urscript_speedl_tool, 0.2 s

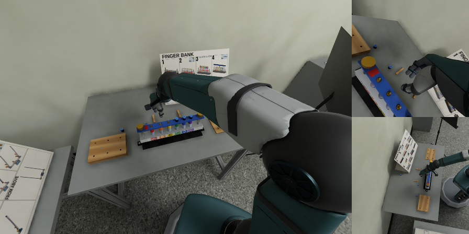R -80 475 427, 4 100 -7, -51 8 86, 28, tips 15 25 125, 24 68 126, 7 68 125. Base. Head 22 50. Camera 1428, 0 77 64, 100 0 0

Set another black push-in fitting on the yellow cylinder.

speedl(in_tool([0.120, 0.159, 0.100, 0.13, 0.00, -0.21]), a=5)
rq_move(180)
set_thumb([0.000, 0.000, 0.000])
set_index([0.000, 0.000, 0.000])
set_middle([0.000, 0.000, 0.000])
set_base([0.000, 0.000, 0.00])
set_head([0.00, 0.00])
